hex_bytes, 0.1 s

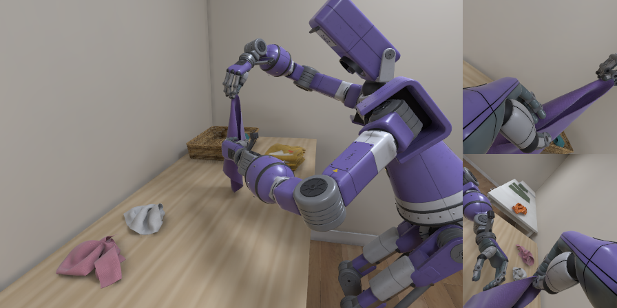R 5 140 1143, -28 95 -14, -46 -25 -85, 0, tips 13 43 124, 18 52 126, 3 47 125, -12 47 122. L 23 295 1075, 35 0 93, 93 0 -35, 24, tips 15 -27 124, 21 -66 126, 4 -66 125, -13 -67 122. Base. Camera 1333, -1 30 95, 100 3 0

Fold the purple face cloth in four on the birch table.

800800800800800800FFF8008008008008008008008008008008008007FD7FD843800800800BF4800800800800800800800800800800800800800800800
